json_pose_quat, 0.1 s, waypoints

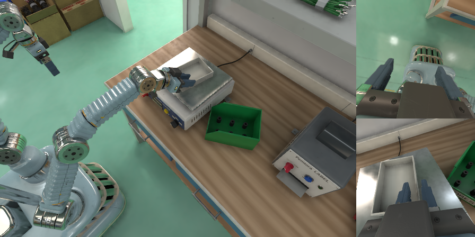R 769 -285 165, 81 -23 -55, -27 -96 0, 26. L 425 203 186, 0 0 -100, 0 -100 0, 94. Camera 343 -639 806, 36 36 -86, 67 -74 -3
{"right": {"position": [0.769, -0.285, 0.165], "rotation": [0.067, 0.871, -0.119, 0.472], "gripper": 0.026}, "left": {"position": [0.425, 0.203, 0.186], "rotation": [0.000, 1.000, 0.000, -0.001], "gripper": 0.094}}

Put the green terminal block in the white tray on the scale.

{"right": {"position": [0.750, -0.275, 0.187], "rotation": [0.066, 0.870, -0.120, 0.474], "gripper": 0.053}}
